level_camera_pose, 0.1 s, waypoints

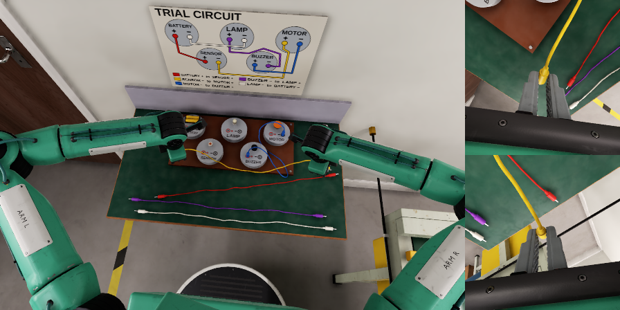R 300 880 369, 38 93 5, 41 -22 89, 11. L -193 861 409, -15 98 13, 33 18 -93, 11. Camera 1047, 0 91 42, 100 1 0
R575720342538593505541478589011 L452715352485598513533518407011

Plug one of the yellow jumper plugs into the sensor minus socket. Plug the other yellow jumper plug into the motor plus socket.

R566716353522597514554476581000 L454715354491598515537517409000
